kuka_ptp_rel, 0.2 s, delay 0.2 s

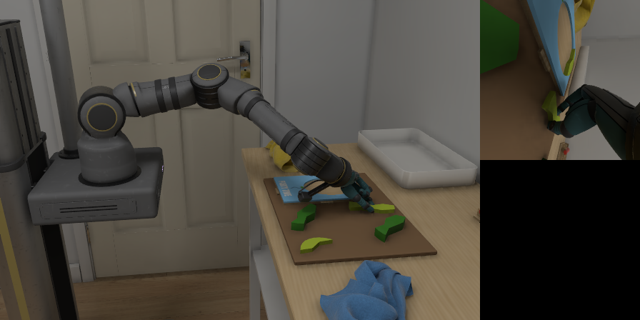R joints -11 77 -64 75 -52 -69 21, 659 -170 21, 62 -30 -72, 45 89 1, 7, tips 12 25 104, 13 51 106, 6 37 61. Torso joints 497. Base. Camera 279 -1014 490, 9 92 -37, 99 -11 -1

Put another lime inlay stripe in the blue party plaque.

PTP_REL {A1 -1.55, A2 -2.20, A3 -1.07, A4 1.93, A5 -1.21, A6 0.23, A7 1.41}
GRIP(0.0)
SET_thumb({thumb_x -0.6, thumb_y -1.5, thumb_z 0.9})
SET_index({index_x -0.7, index_y 1.8, index_z 1.0})
SET_middle({middle_x 0.0, middle_y 0.0, middle_z -1.2})
